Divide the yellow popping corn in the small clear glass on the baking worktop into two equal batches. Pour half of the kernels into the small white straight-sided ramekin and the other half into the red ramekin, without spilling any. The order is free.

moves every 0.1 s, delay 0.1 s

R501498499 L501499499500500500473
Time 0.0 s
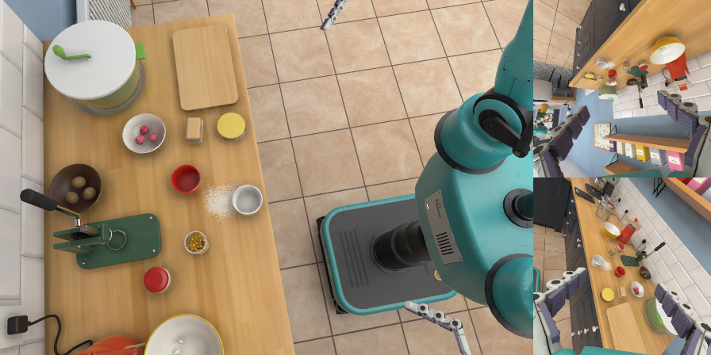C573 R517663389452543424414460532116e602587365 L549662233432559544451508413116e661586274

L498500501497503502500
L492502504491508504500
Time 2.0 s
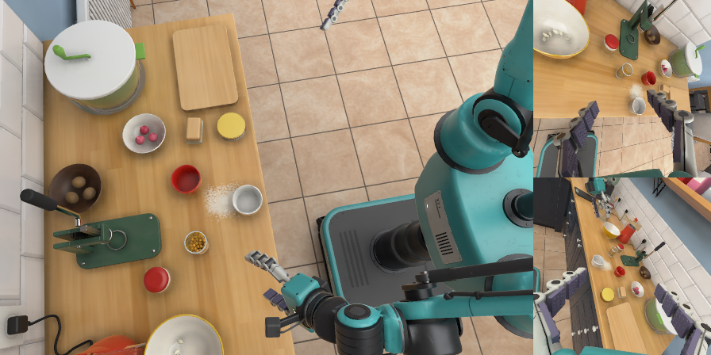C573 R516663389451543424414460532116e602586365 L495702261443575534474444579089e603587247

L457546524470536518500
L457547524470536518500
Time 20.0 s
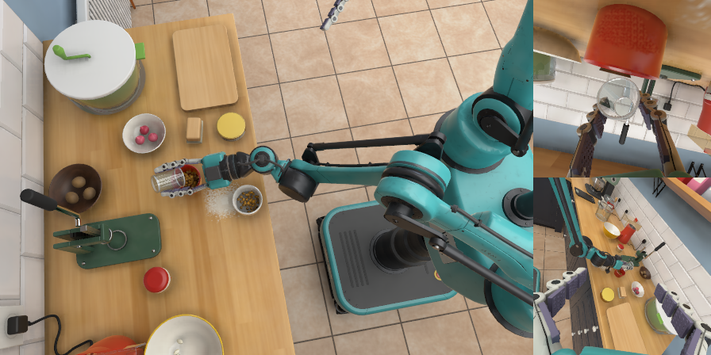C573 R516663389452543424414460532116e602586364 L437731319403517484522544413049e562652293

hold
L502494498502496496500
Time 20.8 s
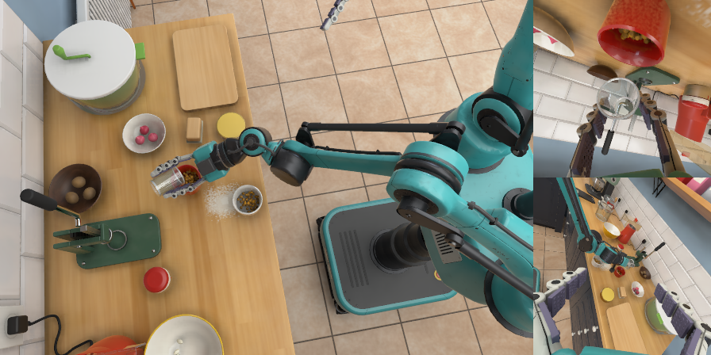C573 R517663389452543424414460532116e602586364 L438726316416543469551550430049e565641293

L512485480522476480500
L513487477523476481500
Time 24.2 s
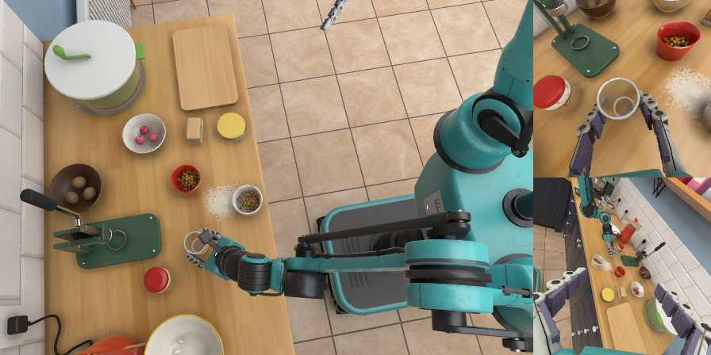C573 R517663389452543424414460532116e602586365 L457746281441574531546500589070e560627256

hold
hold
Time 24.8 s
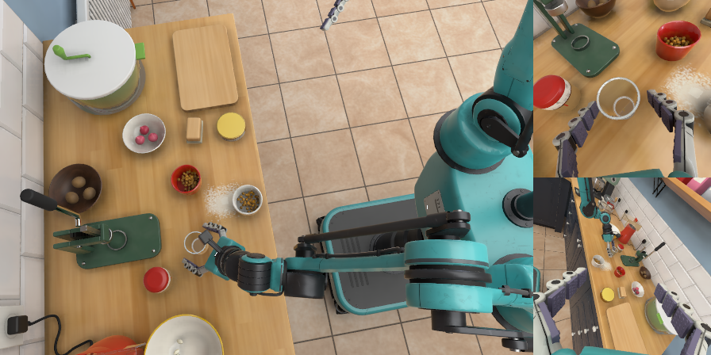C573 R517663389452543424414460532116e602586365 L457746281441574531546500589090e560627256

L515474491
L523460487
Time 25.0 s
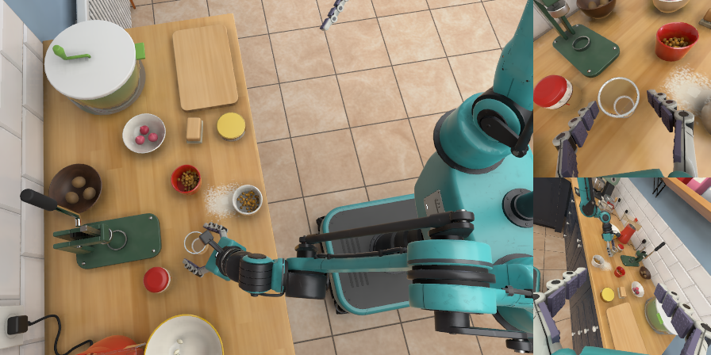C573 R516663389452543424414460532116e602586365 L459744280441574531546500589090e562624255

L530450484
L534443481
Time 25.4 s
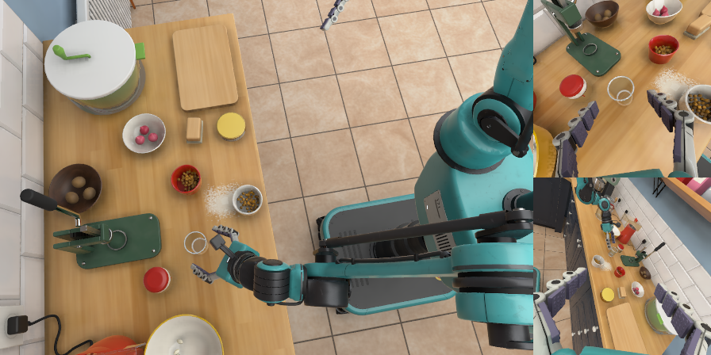C573 R517663389452543424414460532116e602586365 L468727275441574531546500589090e573609252

L524460487
L515475492
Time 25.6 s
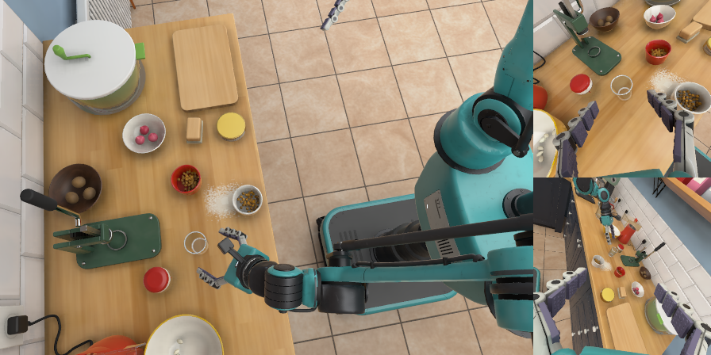C573 R517663389452543424414460532116e602586365 L472720273441574531546500589090e579603251

hold
hold
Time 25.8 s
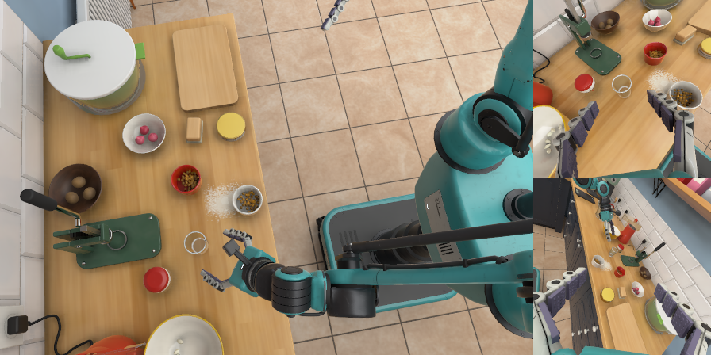C573 R517663389452543424414460532116e602586365 L474718272441574531546500589090e581601251

hold
hold
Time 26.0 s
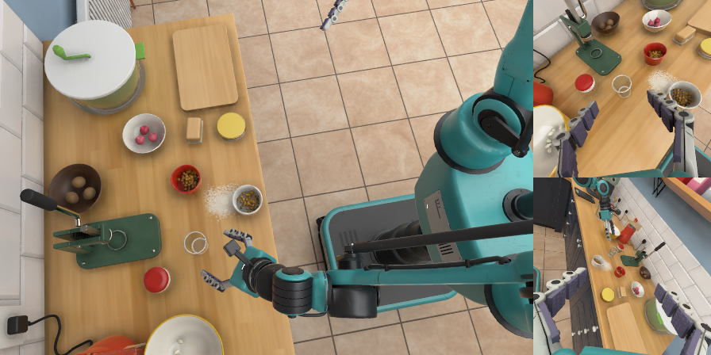C573 R516663389452543424414460532116e602586365 L474718272441574531546500589090e581600251

hold
hold
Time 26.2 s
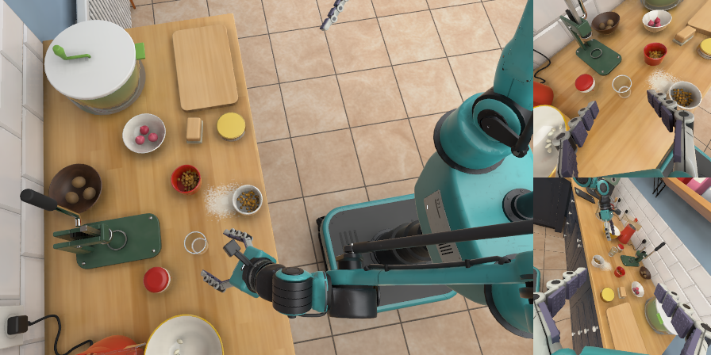C573 R517663389452543424414460532116e602586365 L474718272441574531546500589090e581600251

hold
hold
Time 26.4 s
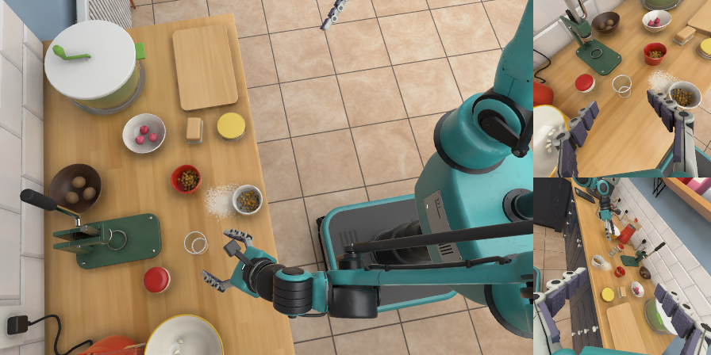C573 R517663389452543424414460532116e602586365 L474718272441574531546500589090e581600251

hold
hold
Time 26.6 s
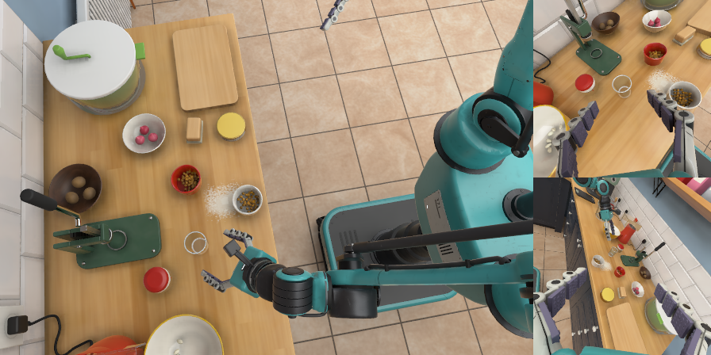C573 R516663389452543424414460532116e602586365 L474718272441574531546500589090e581600251

hold
hold
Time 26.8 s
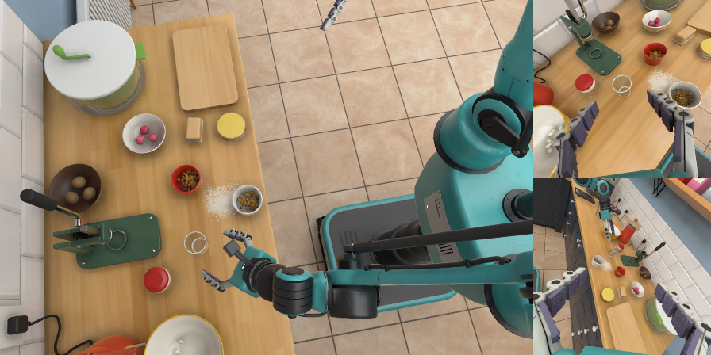C573 R517663389452543424414460532116e602586365 L474718272441574531546500589090e581600251

hold
hold
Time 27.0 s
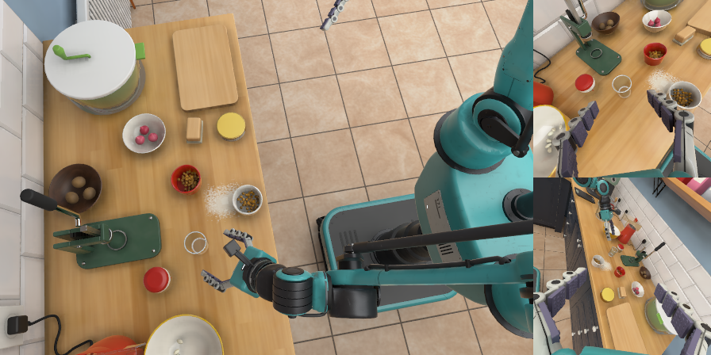C573 R517663389452543424414460532116e602586365 L474718272441574531546500589090e581600251

hold
hold
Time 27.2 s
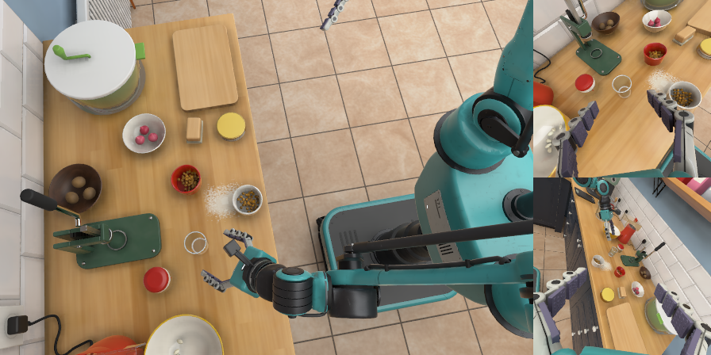C573 R517663389452543424414460532116e602586365 L474718272441574531546500589090e581600251

hold
hold
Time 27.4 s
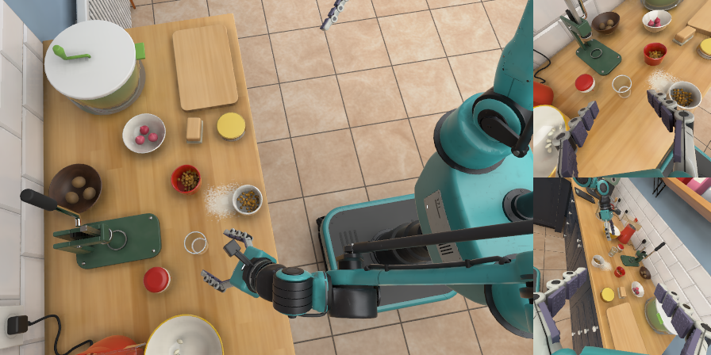C573 R517663389452543424414460532116e602586365 L474718272441574531546500589090e581600251

done
